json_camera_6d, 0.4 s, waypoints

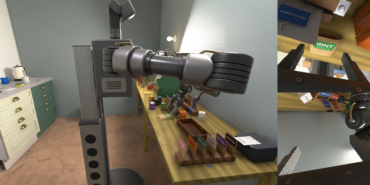R 407 -9 856, 37 16 91, -82 -40 40, 110. L 240 140 1073, -53 84 13, 19 27 -94, 83. Base. Camera 483, -1 -96 -28
{"right": {"position": [0.407, -0.009, 0.856], "rotation": [-0.431, 0.902, 0.023, -0.822, -0.403, 0.403], "gripper": 0.110}, "left": {"position": [0.240, 0.140, 1.073], "rotation": [0.828, 0.473, 0.300, 0.188, 0.269, -0.945], "gripper": 0.083}, "base": [0.000, 0.000, 0.000]}

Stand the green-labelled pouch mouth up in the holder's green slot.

{"right": {"position": [0.407, -0.009, 0.856], "rotation": [-0.431, 0.902, 0.023, -0.822, -0.403, 0.403], "gripper": 0.110}, "left": {"position": [0.231, 0.171, 1.080], "rotation": [0.829, 0.471, 0.300, 0.188, 0.270, -0.944], "gripper": 0.083}, "base": [0.000, 0.000, 0.001]}
